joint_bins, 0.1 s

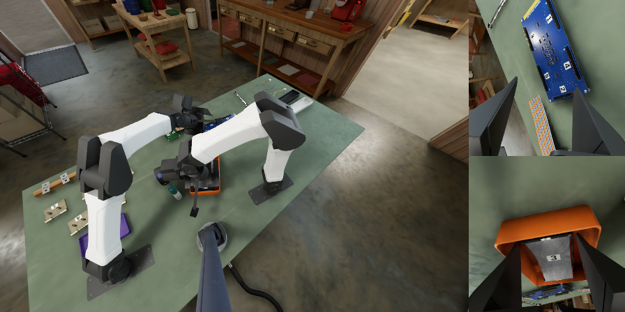R joints 67 4 118 59 110 92, 181 -51 41, 31 -15 -94, 41 91 -1, 75. L joints 48 43 69 23 88 95, 444 -195 100, 46 -55 -70, -53 46 -71, 75. Camera -97 -34 634, 50 -27 -83, -48 -88 0

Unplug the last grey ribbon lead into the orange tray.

129 123 120 141 128 129 255 128 128 128 128 128 128 253
